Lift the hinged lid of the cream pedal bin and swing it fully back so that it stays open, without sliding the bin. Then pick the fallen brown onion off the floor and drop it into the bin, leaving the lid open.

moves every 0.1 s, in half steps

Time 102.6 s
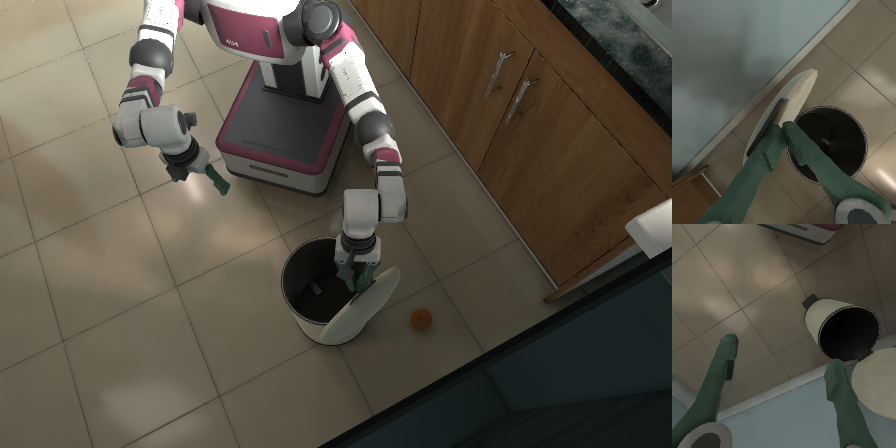C567 R417735375500600500595500469100e395698428 L501754320497590457400499506000e512725400

L500500497
hold
hold
hold
L485500516500500500540
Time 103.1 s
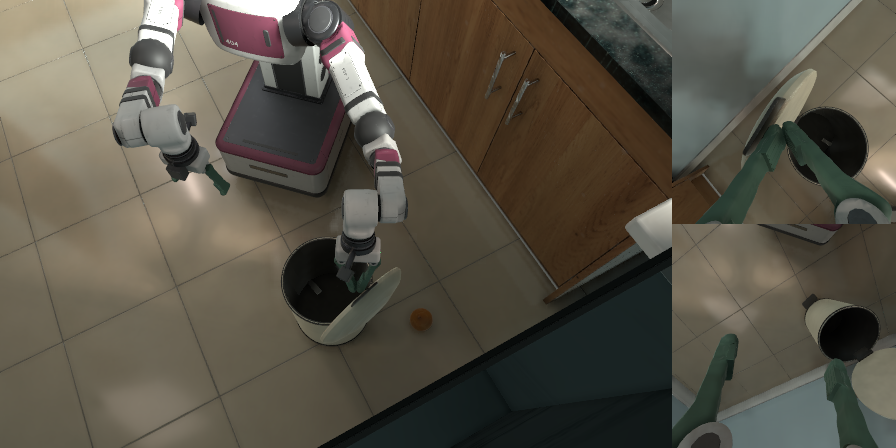C567 R417735375500600500595500469100e395698428 L501754320497590456400500506000e512725400

L471500533500500500540
L479506555498502504540
L496514572497504508540
L525524581498508513540
L550530583496510517540
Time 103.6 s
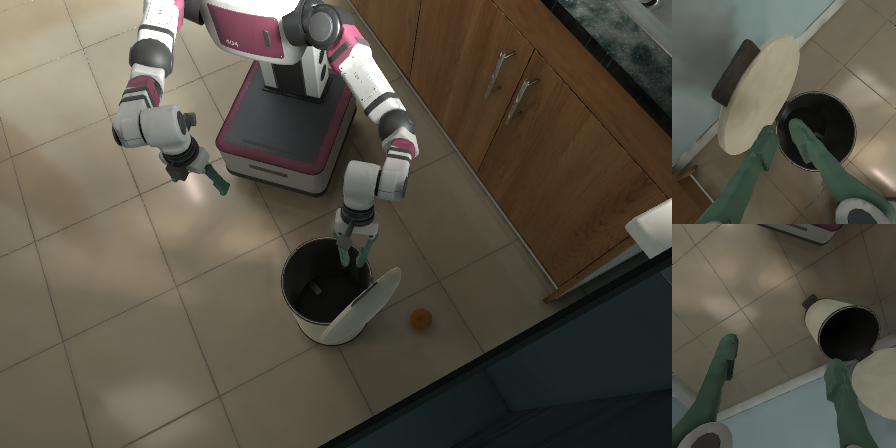C567 R417735375500600500595500469100e395698428 L499757336491588454401495509015e525737409

L566532577494508518540
L570532572493508516540
L569530565493506514540
L567528556493504514540
L562526547492502512540
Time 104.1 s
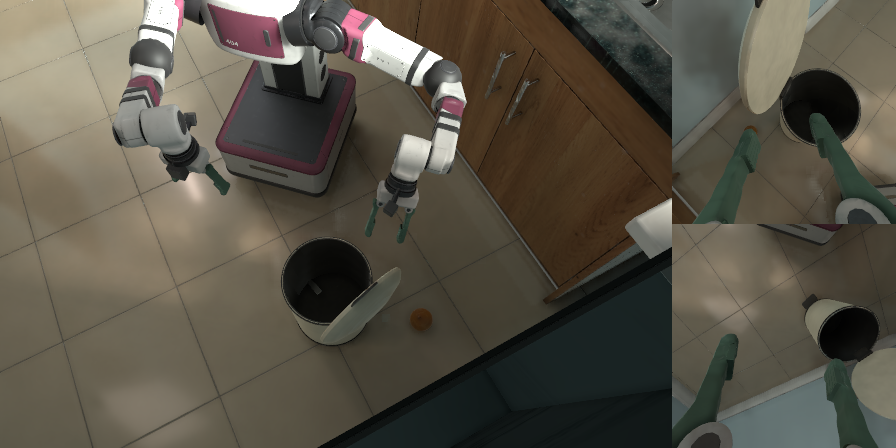C567 R417735375500600500595500469100e395698428 L519766356475582448403481516064e552730437

R500500500 L556524541492500509540
L550524534494498508500
L543524526492496507500
L537524521491494505500
L533524517491492502500
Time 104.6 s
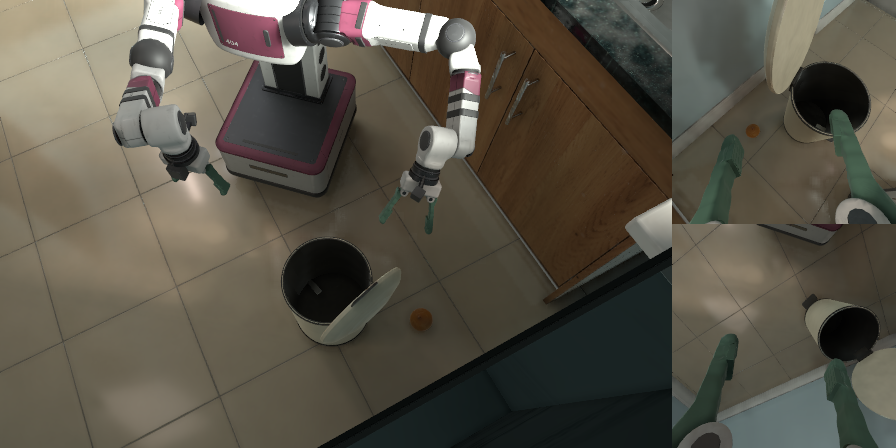C567 R417735375500600500595500469100e395698428 L531773363472576441404477515100e558712451

L532524512493490501500e498466510
L532526510492488499500e501484510
L531524508492486499500e505502515
L528520508492486499500e507512518
L525518508492486497500
